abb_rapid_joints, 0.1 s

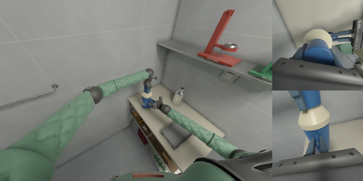R joints 2 44 -27 108 9 -20 -147, 742 -300 169, 87 34 -35, 36 -93 0, 15. L joints 69 -3 -83 64 67 -87 -28, 818 -271 261, 1 0 -100, -100 8 -1, 69. Torso joints 930. Base. Camera 146 -23 915, 72 -14 -68, -19 -98 0
T_ROB_R: MoveAbsJ [2.0,44.3,-27.1,108.1,8.6,-20.0,-147.5], vmax, fine, tool0;
T_ROB_R: g_MoveTo 14.5;
T_ROB_L: MoveAbsJ [68.9,-3.0,-82.9,64.0,66.9,-87.2,-28.3], vmax, fine, tool0;
T_ROB_L: g_MoveTo 68.9;
Set_torso [930.1];
Set_base [0.0,0.0,0.0];

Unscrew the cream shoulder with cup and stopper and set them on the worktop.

T_ROB_R: MoveAbsJ [2.2,44.4,-27.5,107.9,8.9,-20.1,-147.5], vmax, fine, tool0;
T_ROB_R: g_MoveTo 0.0;
T_ROB_L: MoveAbsJ [67.6,-3.3,-80.8,64.0,64.8,-88.5,-1.8], vmax, fine, tool0;
T_ROB_L: g_MoveTo 59.0;
Set_base [0.1,0.2,0.0];
